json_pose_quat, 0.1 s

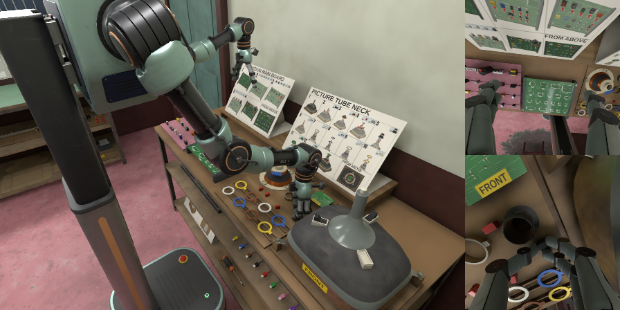R 471 -309 29, -12 -7 -99, -46 -88 12, 6, tips 0 -14 145, 12 13 147, -12 6 146. L 657 237 339, 0 0 -100, 0 -100 0, 126, tips 0 75 145, 12 -74 147, -12 -74 147. Base. Camera -100 -751 760, 46 69 -56, 81 -58 -4
{"right": {"position": [0.471, -0.309, 0.029], "rotation": [0.047, 0.968, -0.241, -0.051], "gripper": 0.006, "thumb": [0.000, -0.014, 0.145], "index": [0.012, 0.013, 0.147], "middle": [-0.012, 0.006, 0.146]}, "left": {"position": [0.657, 0.237, 0.339], "rotation": [0.001, -1.000, 0.000, 0.001], "gripper": 0.126, "thumb": [0.000, 0.075, 0.145], "index": [0.012, -0.074, 0.147], "middle": [-0.012, -0.074, 0.147]}, "base": [0.000, 0.000, 0.000]}

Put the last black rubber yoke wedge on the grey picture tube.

{"right": {"position": [0.471, -0.309, 0.041], "rotation": [0.047, 0.969, -0.237, -0.051], "gripper": 0.000, "thumb": [0.000, -0.010, 0.144], "index": [0.012, 0.007, 0.145], "middle": [-0.012, 0.006, 0.145]}, "left": {"position": [0.657, 0.238, 0.339]}}
